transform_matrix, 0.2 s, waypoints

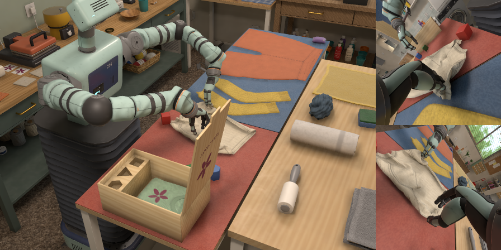R 526 6 108, 8 -3 -100, 30 95 0, 32, tips 13 17 104, 18 62 105, 3 62 105. L 431 283 44, 3 -10 -99, -25 96 -10, 0, tips 12 -35 106, 18 -43 106, 3 -41 106. Base. Camera 1076 -1083 1004, -39 71 -58, 89 46 -3
right matrix: -0.950 0.303 0.076 0.526 0.301 0.953 -0.028 0.006 -0.081 -0.004 -0.997 0.108; gripper: 0.032; thumb: 0.013 0.017 0.104; index: 0.018 0.062 0.105; middle: 0.003 0.062 0.105
left matrix: -0.967 -0.251 0.028 0.431 -0.253 0.962 -0.099 0.283 -0.003 -0.103 -0.995 0.044; gripper: 0.000; thumb: 0.012 -0.035 0.106; index: 0.018 -0.043 0.106; middle: 0.003 -0.041 0.106
base: 0.000 0.000 0.000

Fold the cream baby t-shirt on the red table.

right matrix: -0.962 0.252 0.107 0.546 0.251 0.968 -0.027 0.020 -0.110 0.000 -0.994 0.100; index: 0.018 0.061 0.105; middle: 0.003 0.061 0.105
left matrix: -0.967 -0.251 0.028 0.431 -0.253 0.962 -0.099 0.282 -0.002 -0.103 -0.995 0.044; thumb: 0.015 -0.060 0.096; index: 0.016 -0.027 0.098; middle: 0.004 -0.033 0.102
